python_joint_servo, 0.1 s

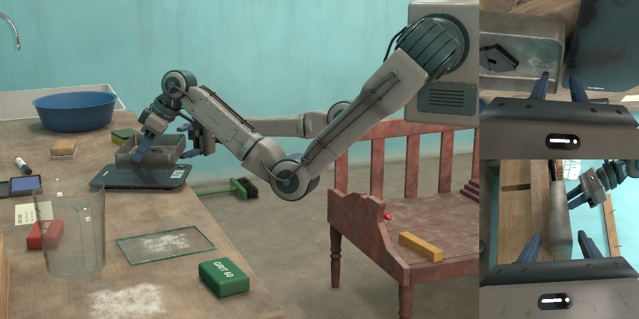R joints 48 -13 38 82 -73 -4, 760 123 18, 12 99 0, 0 0 100, 66. L joints 41 5 86 -7 -96 17, 757 324 38, 49 20 -85, -38 93 1, 36. Torso joints 698. Camera -268 1688 524, 46 -84 -29, -88 -47 -3
right.servo_j([0.833, -0.222, 0.664, 1.439, -1.278, -0.068])
right.gripper.move(0.066)
left.servo_j([0.708, 0.090, 1.499, -0.117, -1.680, 0.299])
left.gripper.move(0.036)
torso.move(0.698)

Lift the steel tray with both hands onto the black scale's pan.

right.servo_j([0.834, -0.223, 0.663, 1.438, -1.277, -0.068])
right.gripper.move(0.026)
left.servo_j([0.709, 0.090, 1.497, -0.116, -1.680, 0.300])
left.gripper.move(0.000)
